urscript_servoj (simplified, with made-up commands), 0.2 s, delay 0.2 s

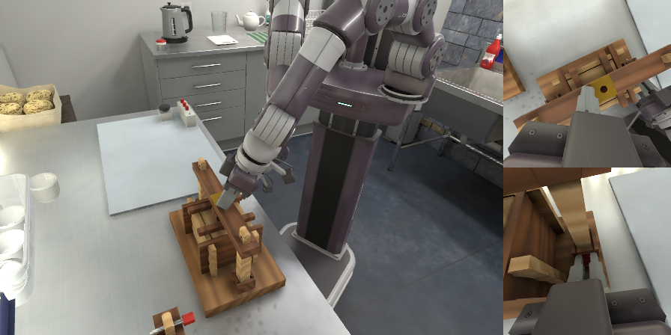R joints -30 56 56 74 56 -55 5, 445 -141 49, 68 -40 -61, -49 -87 2, 13. L joints -14 46 26 68 41 29 -84, 562 -13 199, 19 -38 -91, -90 -44 0, 0. Torso joints 837. Base. Camera 964 335 673, -67 -46 -58, -59 81 4
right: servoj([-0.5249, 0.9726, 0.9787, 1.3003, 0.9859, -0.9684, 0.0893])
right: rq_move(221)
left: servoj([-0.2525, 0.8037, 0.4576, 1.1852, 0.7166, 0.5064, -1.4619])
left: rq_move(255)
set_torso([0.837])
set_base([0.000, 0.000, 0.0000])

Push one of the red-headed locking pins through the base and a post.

right: servoj([-0.5371, 0.9678, 0.9820, 1.3063, 0.9979, -0.9755, 0.0969])
right: rq_move(180)
left: servoj([-0.2510, 0.7628, 0.4476, 1.2174, 0.6829, 0.5282, -1.4267])
set_base([0.000, 0.000, -0.0003])
